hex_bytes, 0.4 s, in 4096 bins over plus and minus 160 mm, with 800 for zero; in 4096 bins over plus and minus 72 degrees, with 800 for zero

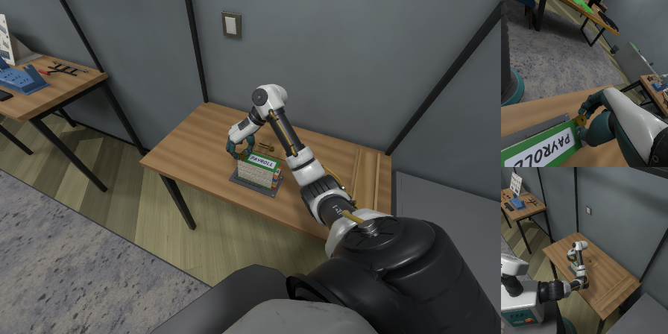R -25 523 489, 1 100 0, -96 1 -27, 21, tips 15 28 125, 24 65 125, 6 64 125, -9 40 66, -21 39 60. Base. Head -34 49. Camera 660, 1 77 63, 100 -1 0

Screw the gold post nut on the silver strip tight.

8077F67FC7FD8007F7F8080D8667E37F77C97F07FF7C67E97FC7FD7CB80E7FF7C7800800800800800
